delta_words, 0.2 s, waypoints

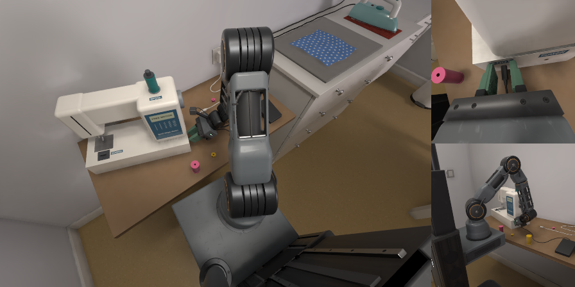R -100 649 421, -79 57 -23, -26 2 96, 26. Base. Camera 705, 0 86 51, 100 0 0

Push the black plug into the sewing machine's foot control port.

R right 14 up 17 away 11 ccw 1 tipright 2 B500500500
